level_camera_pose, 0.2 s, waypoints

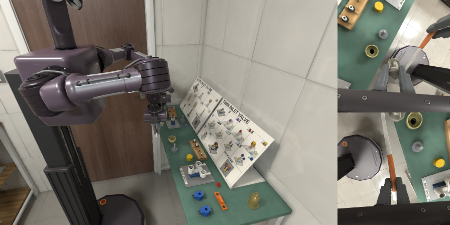R -62 526 735, 4 100 0, 100 -4 -3, 9. L -40 507 873, 3 92 -40, -79 -22 -57, 19. Base. Camera 701, 0 49 87, 100 0 0
R485632434504600500600496497009 L490627468503592460421478443019 B500500500

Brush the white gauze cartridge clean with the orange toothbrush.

R484632431506600500600494495000 L490627469503591460430473434000
